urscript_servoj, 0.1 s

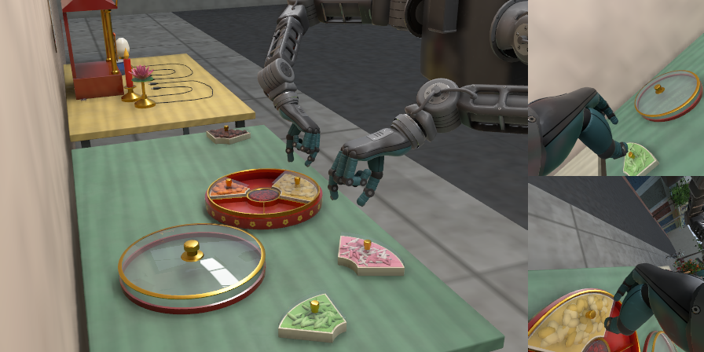R joints 91 60 -116 117 117 -45 -95, 395 -146 112, 26 15 -95, -60 80 -4, 20, tips 15 22 124, 15 71 126, 6 43 73, -10 40 65. L joints -3 82 -13 139 23 -53 61, 476 299 212, 33 4 -94, -94 13 -32, 22, tips 15 -21 125, 15 -73 126, 6 -44 75, -10 -40 66. Torso joints 378. Base. Camera 903 1156 648, -28 -88 -38, -95 31 -3
servoj([1.5944, 1.0434, -2.0173, 2.0463, 2.0410, -0.7919, -1.6667]) # right
rq_move(202) # right
set_thumb([0.015, 0.022, 0.124]) # right
set_index([0.015, 0.071, 0.126]) # right
set_middle([0.006, 0.043, 0.073]) # right
set_ring([-0.010, 0.040, 0.065]) # right
servoj([-0.0509, 1.4317, -0.2220, 2.4205, 0.4071, -0.9201, 1.0585]) # left
rq_move(196) # left
set_thumb([0.015, -0.021, 0.125]) # left
set_index([0.015, -0.073, 0.126]) # left
set_middle([0.006, -0.044, 0.075]) # left
set_ring([-0.010, -0.040, 0.066]) # left
set_torso([0.378])
set_base([0.000, 0.000, 0.0000])

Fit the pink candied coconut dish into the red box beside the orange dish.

servoj([1.6368, 0.9947, -2.0252, 2.0743, 2.0027, -0.7743, -1.5664]) # right
set_index([0.015, 0.071, 0.125]) # right
servoj([-0.0909, 1.6983, -0.2854, 2.3919, 0.3215, -0.7495, 1.3188]) # left
rq_move(214) # left
set_thumb([0.016, -0.028, 0.124]) # left
set_index([0.016, -0.065, 0.124]) # left
set_middle([0.006, -0.043, 0.074]) # left
set_base([0.000, 0.000, -0.0001])
